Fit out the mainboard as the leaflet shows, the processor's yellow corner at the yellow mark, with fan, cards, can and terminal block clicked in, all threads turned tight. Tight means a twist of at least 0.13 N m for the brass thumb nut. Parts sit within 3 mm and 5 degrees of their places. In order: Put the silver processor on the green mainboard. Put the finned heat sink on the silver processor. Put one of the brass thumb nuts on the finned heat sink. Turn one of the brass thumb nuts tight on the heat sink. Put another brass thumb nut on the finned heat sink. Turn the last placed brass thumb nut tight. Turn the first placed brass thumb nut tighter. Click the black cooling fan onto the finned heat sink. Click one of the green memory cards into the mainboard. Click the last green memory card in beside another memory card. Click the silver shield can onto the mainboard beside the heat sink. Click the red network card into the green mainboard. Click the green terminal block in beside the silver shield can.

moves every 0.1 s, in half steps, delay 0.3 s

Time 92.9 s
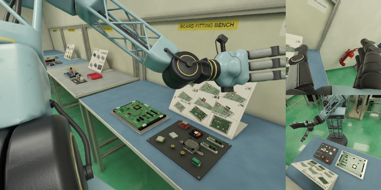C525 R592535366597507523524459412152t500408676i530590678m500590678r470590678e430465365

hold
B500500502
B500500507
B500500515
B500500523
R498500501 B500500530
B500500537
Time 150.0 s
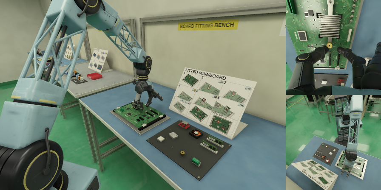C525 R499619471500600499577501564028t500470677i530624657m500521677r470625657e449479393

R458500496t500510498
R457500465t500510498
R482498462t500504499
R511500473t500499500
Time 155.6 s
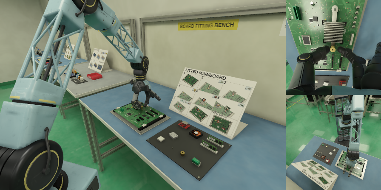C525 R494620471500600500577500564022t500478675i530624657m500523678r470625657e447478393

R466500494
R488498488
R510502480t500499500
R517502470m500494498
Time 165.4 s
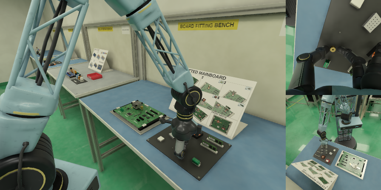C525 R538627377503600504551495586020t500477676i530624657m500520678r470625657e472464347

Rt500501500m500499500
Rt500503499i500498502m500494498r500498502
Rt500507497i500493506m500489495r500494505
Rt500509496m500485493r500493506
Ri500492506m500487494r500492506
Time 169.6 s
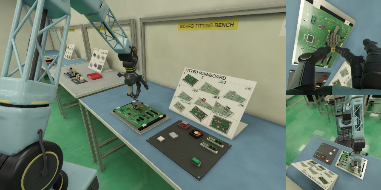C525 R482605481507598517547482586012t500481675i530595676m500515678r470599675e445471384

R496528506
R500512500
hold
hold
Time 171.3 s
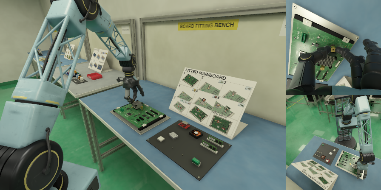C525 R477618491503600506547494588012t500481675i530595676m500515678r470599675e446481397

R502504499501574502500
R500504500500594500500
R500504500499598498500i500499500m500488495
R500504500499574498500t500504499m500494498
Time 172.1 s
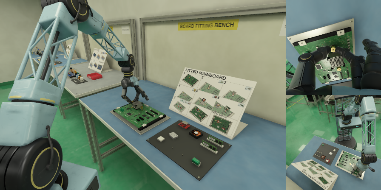C525 R477619491507600502595493531012t500480676i530594676m500516678r470599675e435484402

R498500501t500499500m500502500
Rt500495500m500505500
hold
Rt500497500i500508496m500504500r500507496
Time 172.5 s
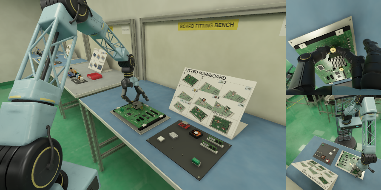C525 R477619491506600502595493530016t500478676i530596676m500517678r470599675e435484402

Ri500517491r500515491
R502500499499478503500i500517490r500515490
R504498500495446509500i500516489m500501500r500514490
R505498502494430512500i500513490r500512491
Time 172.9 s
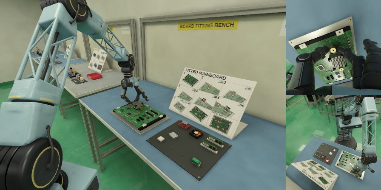C525 R477619491506600502595493530024t500475676i530599674m500522678r470601674e435484402

R503498501497452508500i500511491r500511491
hold
Ri500504497r500503497
R502500499r500505496
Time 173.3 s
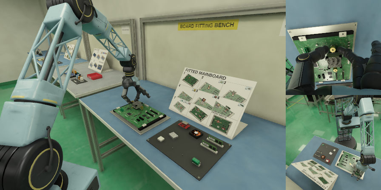C525 R478619491501600500579499561025t500475676i530619662m500523678r470620661e443484401

Rr500505496
hold
R486500498
R463500497
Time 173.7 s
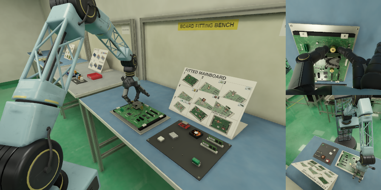C525 R477619491500600500577500563025t500475676i530625657m500523678r470623659e443484401

R466500494
R495500489
R517500481498500501500m500495499
R521500470m500493498
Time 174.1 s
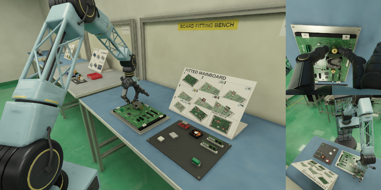C525 R473619491500600500577500563029t500475676i530625657m500526679r470623658e441483400

R529500486m500491498
R547500520m500490498
R540502538m500492498
R509502533m500499500
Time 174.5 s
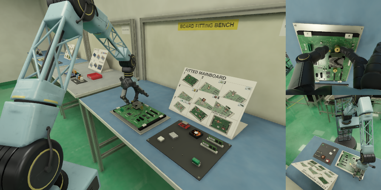C525 R476619487500600500577500563031t500475676i530625657m500529679r470623658e443482399

R484498527m500502500
R481500535t500507499m500503501
R473500517t500509498
R454500478t500511497
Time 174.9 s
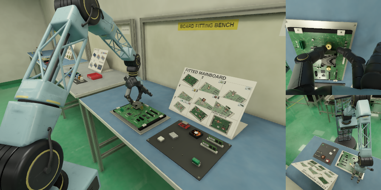C525 R481619492500600499577501564028t500469677i530625657m500520677r470623658e445486403

R458498458m500501500
R491496467t500501500
R519500475
R524502471t500497501m500494498
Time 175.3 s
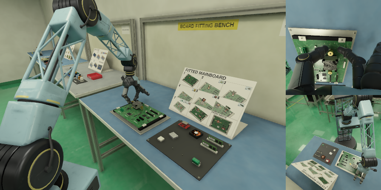C525 R473619492500600499577500563023t500476675i530625657m500522678r470623658e441484401

R529500486m500493498
R545500521m500491498
R539502539
R506500532m500499500
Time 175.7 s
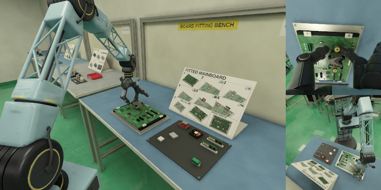C525 R476619487500600500577500563030t500476676i530625657m500529679r470623658e443482399

R485498529t500503499m500502500
R484500536t500507499
R475500516t500509498
R454500478t500511498
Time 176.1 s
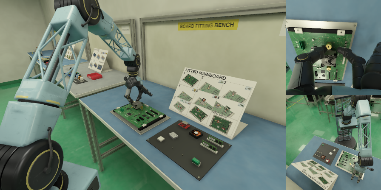C525 R480619492500600499577501564029t500469677i530625657m500521678r470623658e445486403

R458498458t500509498
R491498467t500501499
R517502476t500498500
R523502469m500494499
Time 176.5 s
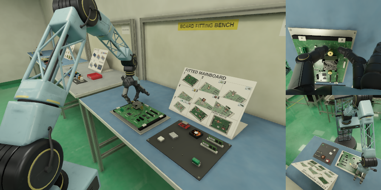C525 R473619492500600499577500563024t500476676i530625657m500523678r470623658e441484401

R529498486m500493499
R545500521m500491499
R539502539m500493499
R506502532m500499500
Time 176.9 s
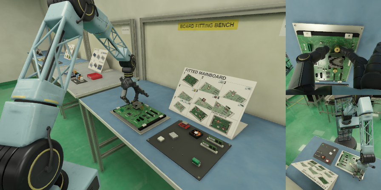C525 R476619487500600500577500563030t500476675i530625657m500529679r470623658e443482399

R485498529m500502500
R482500537t500506499
R473500517502500499500t500509498
R453500476t500511498
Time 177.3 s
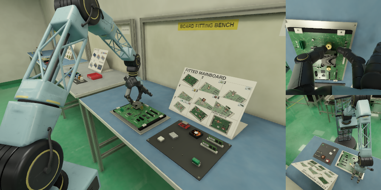C525 R481619492500600499577501564029t500469677i530625657m500521678r470623658e445486403

R460498457
R491498467t500501500
R517502476
R523500469t500498500m500494499
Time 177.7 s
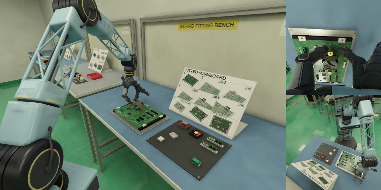C525 R473620492500600500577500564024t500476676i530625657m500523678r470623658e441484401

R529498486m500493498
R545500521m500491498
R539502539t500499500m500493498
R507502534m500499500
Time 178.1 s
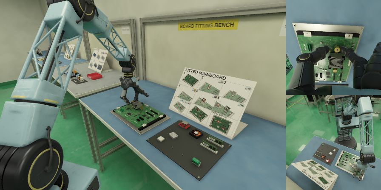C525 R476619487500600500577500564030t500476676i530625657m500529679r470623658e443482399

R485498529m500501501
R482502537t500506499m500502501
R472500516t500509498
R453500476t500511498m500501500
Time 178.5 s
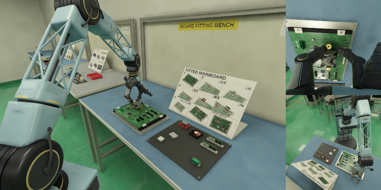C525 R481619492500600499577501564029t500469677i530625657m500521677r470623658e445486403

R460498457
R494498468t500501500
R519502475
R521500470t500498500m500494498
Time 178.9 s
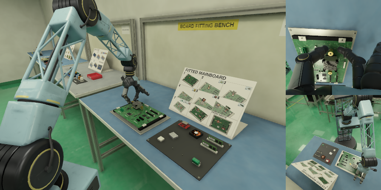C525 R473620492500600500577500564024t500476676i530625657m500523678r470623658e441484401

R527498487m500493498
R545500521m500491498
R539502539t500499500m500493498
R507502534m500499500
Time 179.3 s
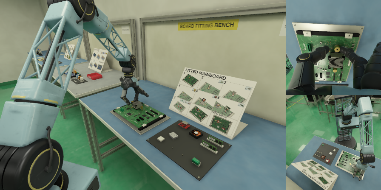C525 R476619487500600500577500564030t500476676i530625657m500529679r470623658e443482399

R485498529m500502501
R484500536t500507499
R475500516t500509498
R454500478t500511498m500501500
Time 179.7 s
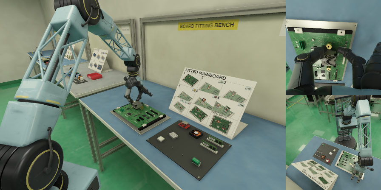C525 R480619492500600499577501564029t500469677i530625657m500521677r470623658e445486403

R458498458t500509498
R491496467t500502500
R517502476t500499500
R523502469t500497500m500494498
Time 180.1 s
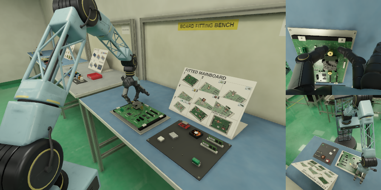C525 R473620492500600500577500564024t500476676i530625657m500523678r470623658e441484401

R529500486m500493498
R545500521m500491498
R539502539
R506500532m500499500
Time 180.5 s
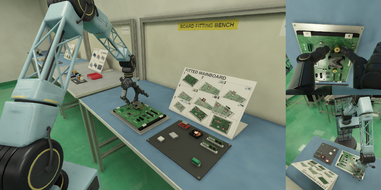C525 R476619487500600500577500564030t500476676i530625657m500529679r470623658e443482399

R485498529t500503500m500502501
R484500536t500506499
R488500517t500509498m500502500
R491500480t500511498
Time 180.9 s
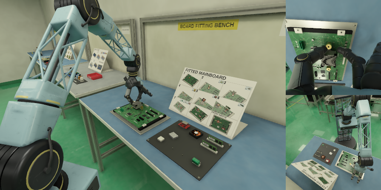C525 R481619492500600499577501564029t500469677i530625657m500521678r470623658e445486403

R493498466t500511498
R498498477t500508498
hold
Rt500501499
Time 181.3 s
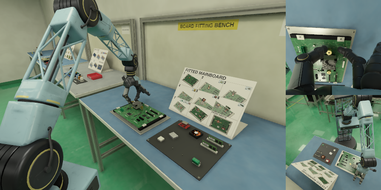C525 R477620493500600500577500564026t500474676i530625657m500523678r470623658e443485402

R500500500
R487500500t500499500
R463500497t500498500
R465500492t500498501
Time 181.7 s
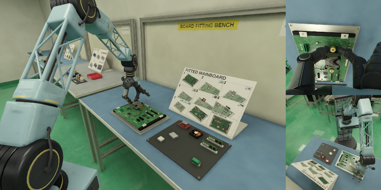C525 R477619491500600500577500564022t500478675i530625657m500523678r470623658e443485401

R494500487t500497501m500499500
R517500481m500494499
R521500470m500492499
R529500486m500491498
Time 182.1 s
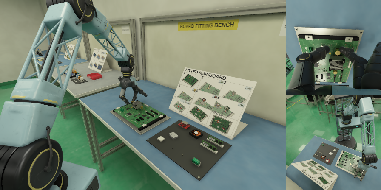C525 R473620490500600500577500564030t500476675i530625657m500529679r470623658e441483400

R547500520m500489498
R540502538m500491498
R509502533m500499500
R485498529m500503500
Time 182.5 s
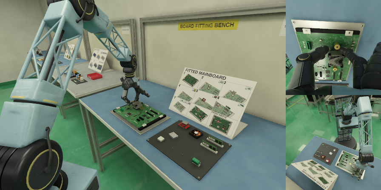C525 R479619489500600500577500564024t500475676i530625657m500522678r470623658e444484400

R482500537t500507499m500504501
R490500531t500509498
R501500515t500511497
Rt500511497
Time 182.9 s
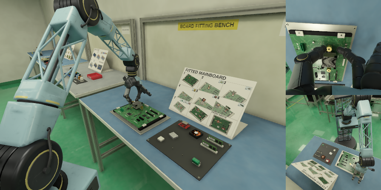C525 R479620495500600499577501564031t500467678i530625657m500522678r470623658e444487404

Rt500510497
Rt500510497
Rt500510497
Rt500510497
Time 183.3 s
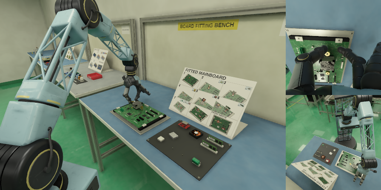C525 R478620497500600500577500563028t500472677i530625657m500523678r470623658e444488405

Rt500510497
hold
hold
hold
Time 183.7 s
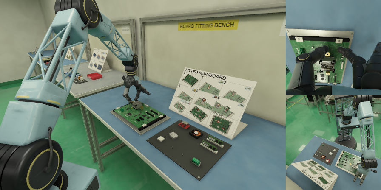C525 R478620497500600500577500563025t500474676i530625657m500523678r470623658e444488405

hold
R478498473
R455498453
R471496452
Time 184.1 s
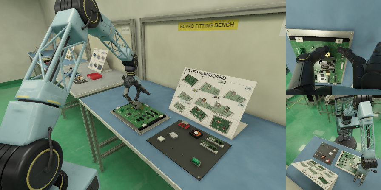C525 R478620497500600500577500563024t500475676i530625657m500523678r470623658e444488405

R502498472t500497501
R519502475t500494502
R520500473t500493502m500493498
R533498500m500492498
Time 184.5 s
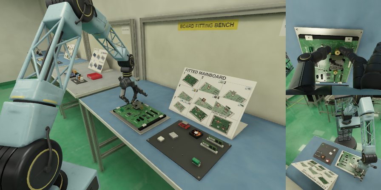C525 R474620490500600501577499564023t500482674i530625657m500528680r470623658e441483400

R548500531m500491497
R530502539m500496499
R496500529m500501500
R481500531
